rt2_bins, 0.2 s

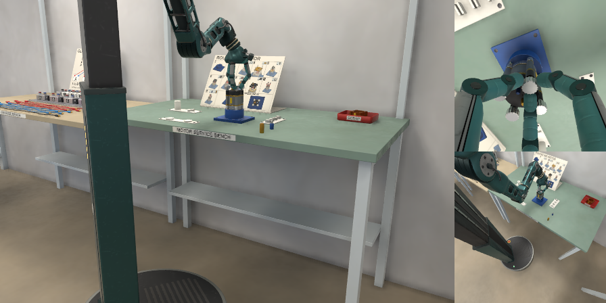R 451 296 1003, 0 0 -100, -96 27 0, 20, tips 0 -19 152, 16 9 152, -16 9 151. Base. Camera -227 -1204 1166, 38 89 -26, 92 -39 0

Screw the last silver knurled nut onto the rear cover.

0 128 128 128 128 128 215 219 128 127 128 128 128 128 128 128 128 128 128 128
